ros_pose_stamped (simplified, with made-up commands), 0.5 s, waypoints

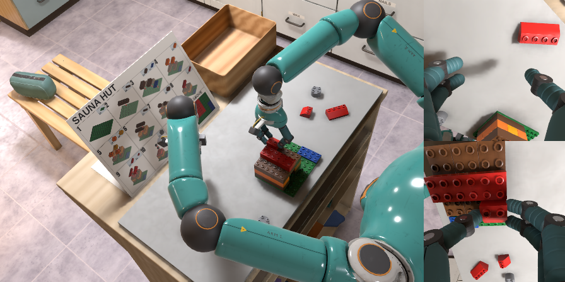R 460 -3 970, -6 -1 -100, 100 1 -6, 26, tips 0 -22 144, 12 21 146, -12 21 146. L 594 180 960, 0 1 -100, 58 -82 -1, 75, tips 0 47 146, 12 -46 146, -12 -45 146. Base. Camera 46 583 1951, 45 -40 -80, -77 -63 -13
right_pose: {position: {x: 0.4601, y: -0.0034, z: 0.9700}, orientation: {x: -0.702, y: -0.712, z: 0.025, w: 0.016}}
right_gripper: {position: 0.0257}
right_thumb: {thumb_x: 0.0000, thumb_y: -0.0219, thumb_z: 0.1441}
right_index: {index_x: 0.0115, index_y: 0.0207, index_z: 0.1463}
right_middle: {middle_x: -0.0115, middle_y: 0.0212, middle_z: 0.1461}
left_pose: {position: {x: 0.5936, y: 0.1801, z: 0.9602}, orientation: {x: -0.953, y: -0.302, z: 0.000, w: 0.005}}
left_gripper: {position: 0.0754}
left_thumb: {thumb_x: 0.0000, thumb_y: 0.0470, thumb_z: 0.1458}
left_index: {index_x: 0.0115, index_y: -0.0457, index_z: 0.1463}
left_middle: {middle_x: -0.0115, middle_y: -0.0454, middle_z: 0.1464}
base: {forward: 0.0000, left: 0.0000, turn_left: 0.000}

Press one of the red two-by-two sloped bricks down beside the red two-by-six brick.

right_pose: {position: {x: 0.4604, y: -0.0024, z: 0.9585}, orientation: {x: -0.701, y: -0.712, z: 0.026, w: 0.017}}
right_gripper: {position: 0.0111}
right_thumb: {thumb_x: 0.0000, thumb_y: 0.0006, thumb_z: 0.1340}
right_index: {index_x: 0.0115, index_y: 0.0008, index_z: 0.1384}
right_middle: {middle_x: -0.0115, middle_y: 0.0032, middle_z: 0.1394}
left_pose: {position: {x: 0.5935, y: 0.1802, z: 0.9593}, orientation: {x: -0.953, y: -0.302, z: 0.000, w: 0.005}}
left_gripper: {position: 0.0755}
left_thumb: {thumb_x: 0.0000, thumb_y: 0.0470, thumb_z: 0.1459}
left_index: {index_x: 0.0115, index_y: -0.0458, index_z: 0.1461}
left_middle: {middle_x: -0.0115, middle_y: -0.0458, middle_z: 0.1464}
base: {forward: -0.0001, left: 0.0001, turn_left: 0.000}
